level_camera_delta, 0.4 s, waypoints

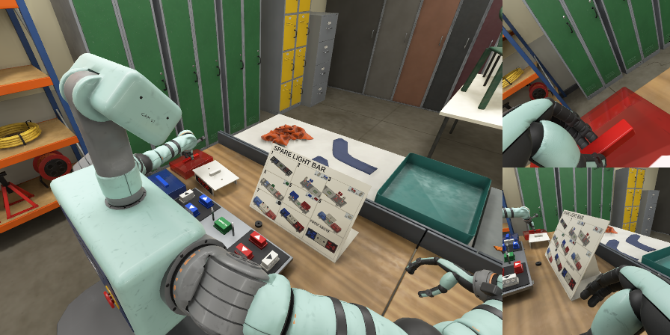R 398 592 356, -70 71 4, 6 0 100, 49, tips 12 8 105, 18 70 106, 3 70 105. L -333 743 1159, 18 96 21, 74 1 -67, 13, tips 13 -25 105, 17 -51 105, 4 -51 106. Base. Camera 806, -1 57 82, 100 1 0

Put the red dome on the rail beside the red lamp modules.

R500500500500500500501t500500500i500500500m500500500 L504397493500502500487t502482494i499509497m500507497 B500500500
